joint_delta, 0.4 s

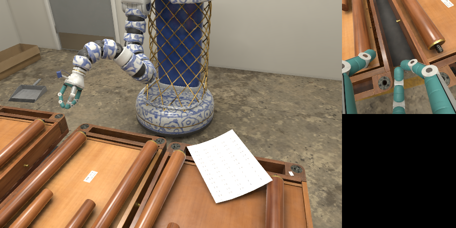R joints 3 12 -27 34 120 35 -85, 801 -254 207, 70 -11 -71, -57 -69 -45, 31, tips 0 -54 146, 10 6 147, -4 2 145. Torso joints 29. Camera 1622 521 834, -79 -27 -55, -31 95 -2

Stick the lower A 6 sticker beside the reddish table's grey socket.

R655485472487569491462499t500500500i500500500m501500500
